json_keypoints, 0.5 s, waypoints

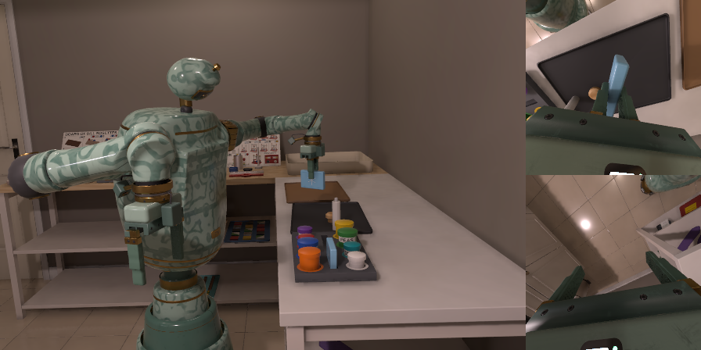R 341 -563 193, 1 -1 -100, -1 100 -1, 110. L 357 431 165, -1 1 -100, 26 97 0, 17. Base. Camera 797 -1186 490, -37 91 -19, 93 36 -4
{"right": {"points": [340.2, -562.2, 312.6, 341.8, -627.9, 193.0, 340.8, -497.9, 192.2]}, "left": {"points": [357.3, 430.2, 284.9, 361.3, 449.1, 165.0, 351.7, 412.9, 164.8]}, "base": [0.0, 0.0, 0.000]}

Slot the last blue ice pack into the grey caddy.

{"right": {"points": [339.9, -562.2, 312.7, 341.5, -627.8, 193.0, 340.5, -497.8, 192.3]}, "left": {"points": [424.3, 250.9, 311.0, 431.2, 259.4, 191.1, 418.2, 244.2, 190.9]}}
